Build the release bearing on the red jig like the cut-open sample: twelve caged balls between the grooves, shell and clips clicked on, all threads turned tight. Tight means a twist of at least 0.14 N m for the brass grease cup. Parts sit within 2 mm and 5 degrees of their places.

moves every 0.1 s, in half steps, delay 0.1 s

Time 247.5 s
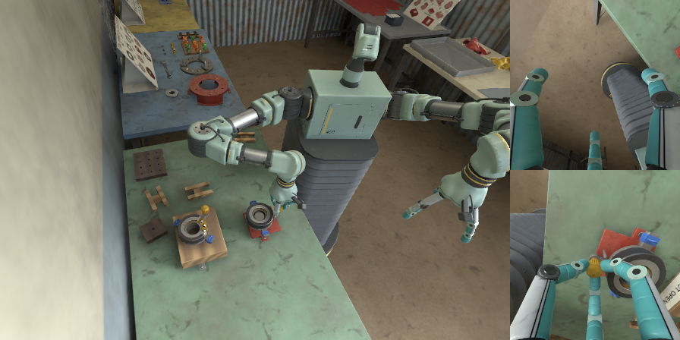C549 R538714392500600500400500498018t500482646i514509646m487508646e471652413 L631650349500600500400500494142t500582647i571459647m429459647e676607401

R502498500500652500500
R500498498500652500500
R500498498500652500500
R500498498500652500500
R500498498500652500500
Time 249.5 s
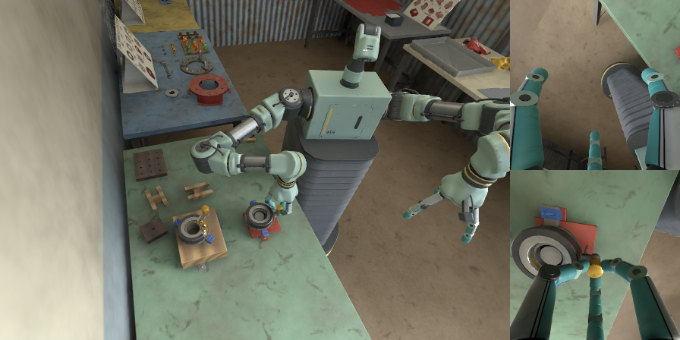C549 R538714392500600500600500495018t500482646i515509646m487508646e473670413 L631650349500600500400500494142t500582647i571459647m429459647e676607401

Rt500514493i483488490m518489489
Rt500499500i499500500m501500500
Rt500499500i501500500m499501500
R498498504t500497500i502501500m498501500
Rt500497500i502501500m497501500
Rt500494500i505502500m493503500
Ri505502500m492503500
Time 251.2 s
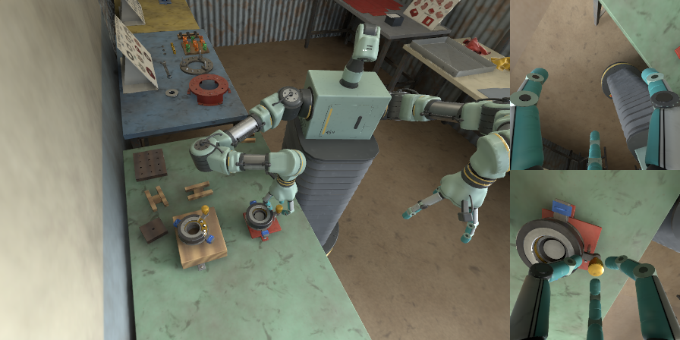C549 R538712392500600500598500517039t500469648i522513647m478513647e472668413 L631650349500600500400500494142t500582647i571459647m429459647e676607401

R502496502498358502500t500504499
R502496502498352500500
R502498502500350500500
R502498502500348500500
R502498502500348500500
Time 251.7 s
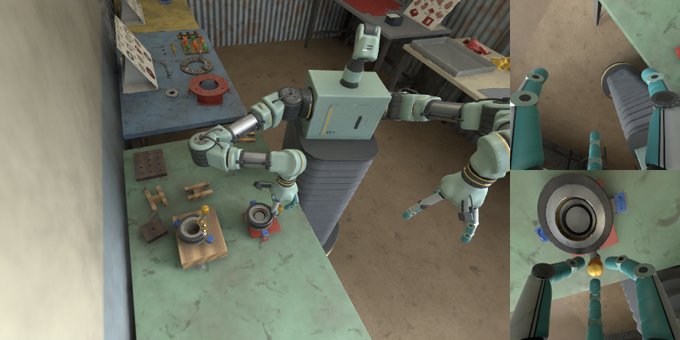C549 R538712392500600500544500590036t500474647i522513647m478513647e471662412 L631650349500600500400500494142t500582647i571459647m429459647e676607401

R502496502500350500500
R502496504500350500500
R502496502500350500500
R502496502500348500500
R500498502498348500500
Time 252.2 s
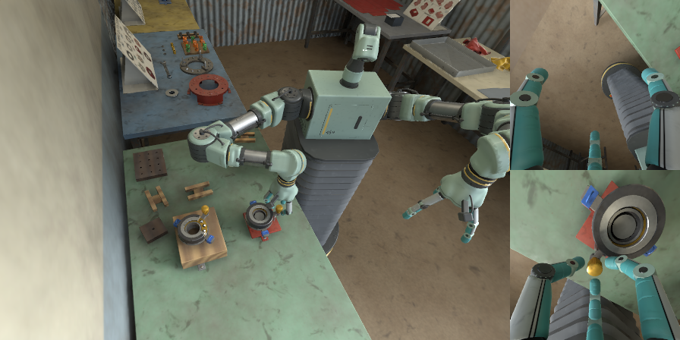C549 R538712392500600500448500586036t500474647i522513647m478513647e471656412 L631650349500600500400500494142t500582647i571459647m429459647e676607401

R500498502498350500500
R500498504500350500500
R502496502500350500500
R502496502500348502500
R502496502500348500500
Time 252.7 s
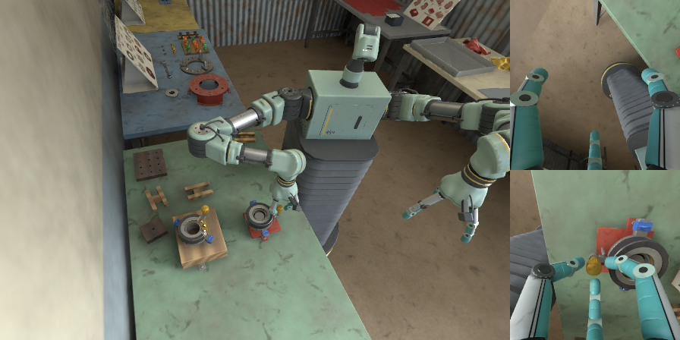C549 R538712392500600500400500503036t500474647i522513647m478513647e471652413 L631650349500600500400500494142t500582647i571459647m429459647e676607401

R502498502500348500500
R502498502500350500500
R502498504500350500500e506470498
R502496502498350500500
R502496502500358500500
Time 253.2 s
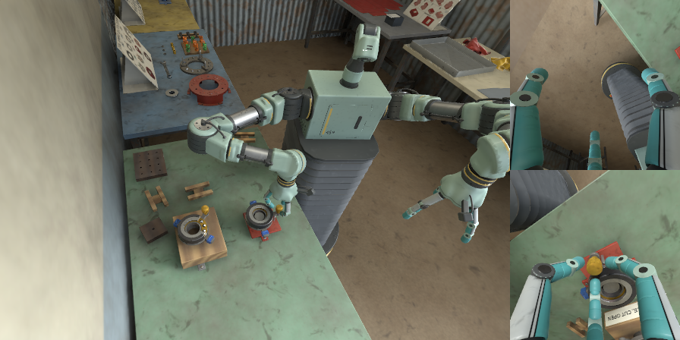C549 R538712392500600500443500418036t500474647i522513647m478513647e471647413 L631650349500600500400500494142t500582647i571459647m429459647e676607401

R502496502500376500500
R502500502500406500500
R502506504500442500500
R500508502
hold
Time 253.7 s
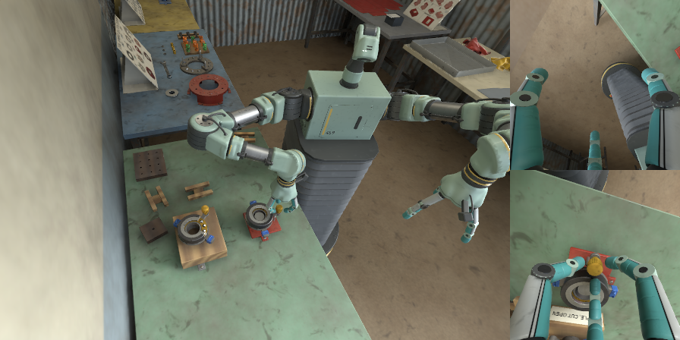C549 R538712392500600500508500400036t500474647i522513647m478513647e471643413 L631650349500600500400500494142t500582647i571459647m429459647e676607401

hold
R502502504
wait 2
Rt500505500i496498500m502499501
Rt500506500m503498501
Rt500506500i496498500m503498501
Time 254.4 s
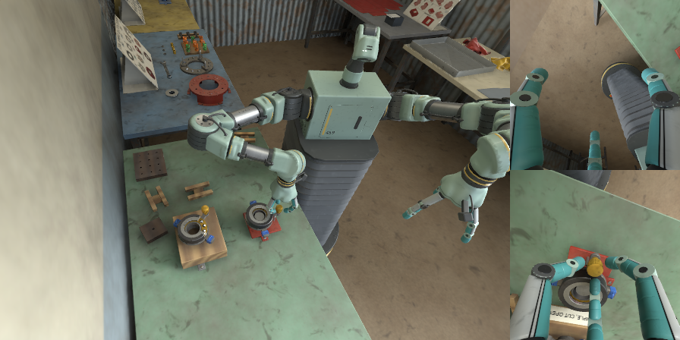C549 R538713392500600500511500401034t500475647i522513647m479512646e472643413 L631650349500600500400500494142t500582647i571459647m429459647e676608401

Rt500506500i496497500m503498501
Rt500506500i496497500m504498500
Rt500501500i496497500m504497500
Ri500500499m505497499
Rt500507497i493496497m506496497
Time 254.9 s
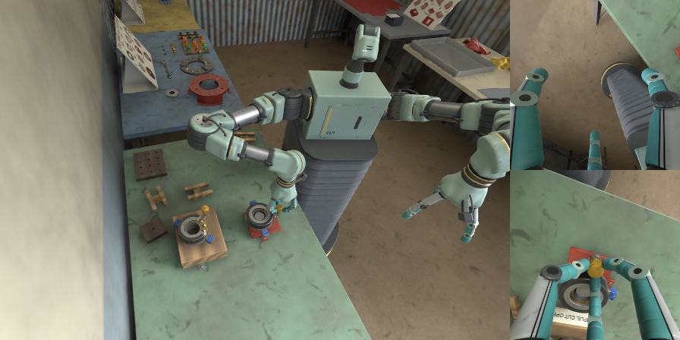C549 R538713392500600500511500401022t500481648i517510647m484509647e472644413 L631650349500600500400500494142t500582647i571459647m429459647e676607401

Rt500519491i480488488m519489488
Rt500524487i473485483m524486483
Rt500522488i474485483
R502498500
R502500500498504500500
R502500500498526500500
R502500500500556500500t500524487i472483481m526485482
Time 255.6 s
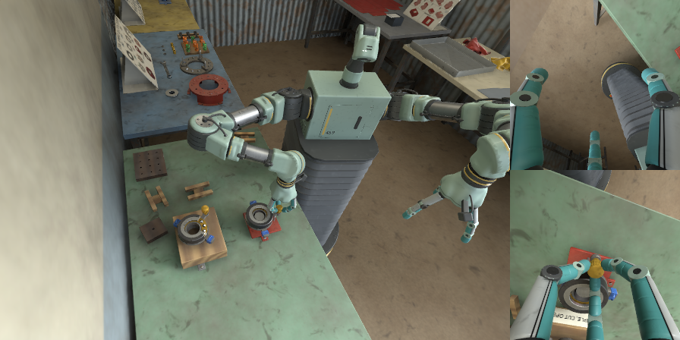C549 R538714392500600500511500401018t500484647i516509646m486508646e471644413 L631650349500600500400500494142t500582647i571459647m429459647e676607401

R502500500500592500500t500526484i469482477m529484478
R502500500500620500500t500529482i467480474m531482475
R502500500500640500500
R502498500500648500500
R500498500500652500500
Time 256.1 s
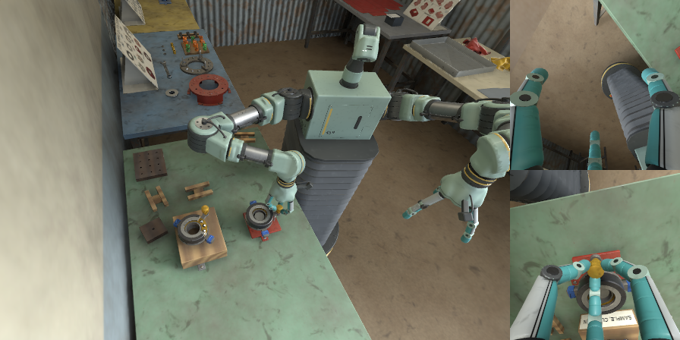C549 R538714392500600500456500410018t500484646i516509646m486508646e471647413 L631650349500600500400500494142t500582647i571459647m429459647e676608401

R500498500500652500500
R500498500500654502500
R500498500500654502500
R500498500500654500500
R498498500498652500500
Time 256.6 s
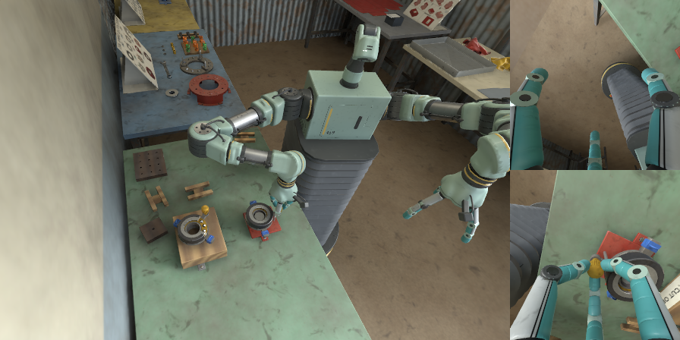C549 R538714392500600500401500488018t500484646i516509646m486508646e471652413 L631650349500600500400500494142t500582647i571459647m429459647e676608401

R498498500500652500500e500522500
R498498500500652500500
R498498500500654500500
R498498500500654500500
R498498502500654500500
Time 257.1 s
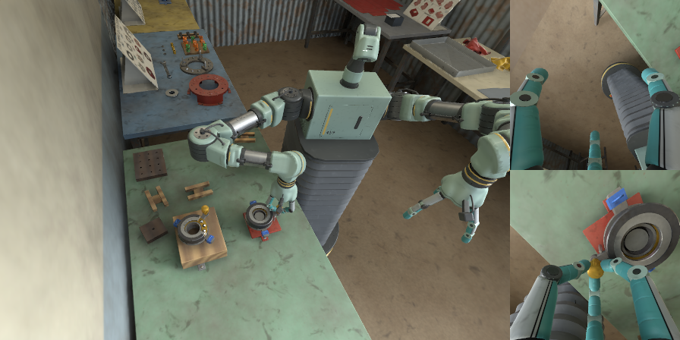C549 R538714392501600500436501576018t500484646i515509646m485508646e471656413 L632650349500600500400500494142t500582647i571459647m429459647e676607401

R498498502500654500500i469479474m532483475
R498498502500654500500
R498498502502654500500
R498498502502652500500
R498498504502652500500
